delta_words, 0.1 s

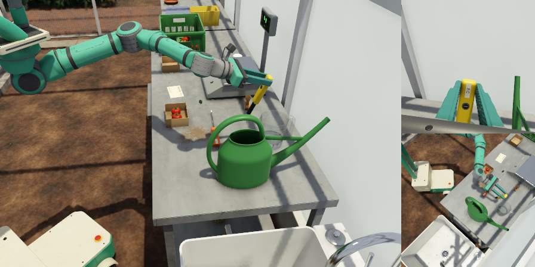R 254 589 1084, 91 35 24, 21 11 -97, 31. Camera 1826, 0 62 79, 100 0 0

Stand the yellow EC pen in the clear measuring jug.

R right 50 up 6 away 12 tipnear 3 ccw 1 tipright 8 close 31
